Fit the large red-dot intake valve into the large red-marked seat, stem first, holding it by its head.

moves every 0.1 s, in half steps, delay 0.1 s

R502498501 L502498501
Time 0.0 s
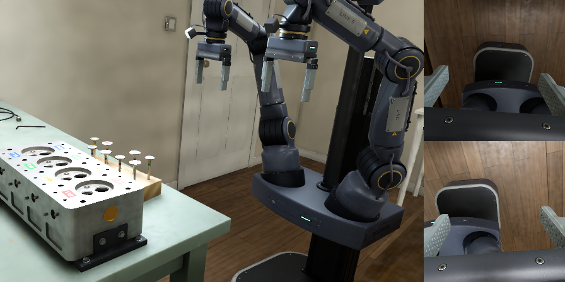C517 R503545545500600500436500577110e546508606 L546536472500600500436500577110e616509487

B502500496
B508500486
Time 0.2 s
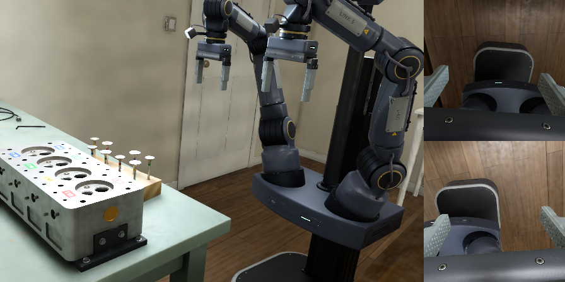C517 R503545545500600500436500577110e546508606 L546536472500600500436500577110e615509487

L500500500 B517500473
B526501459
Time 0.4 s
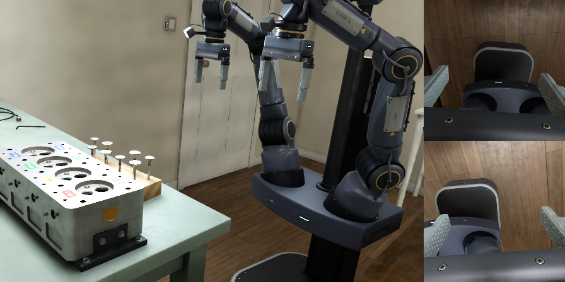C517 R500545547500600500439500579110e545508607 L540536473500600500439500579110e610509485

B533500447
B539500437
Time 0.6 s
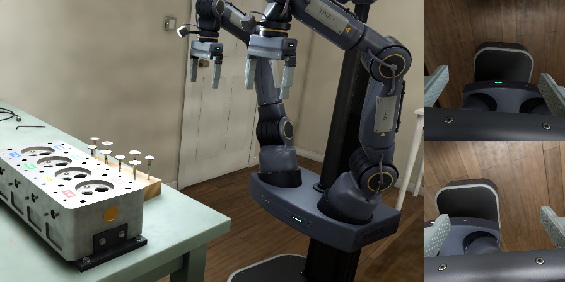C517 R494545551500600500445500584110e544508607 L528536474500600500445500584110e599509481

B543499431
B546499424
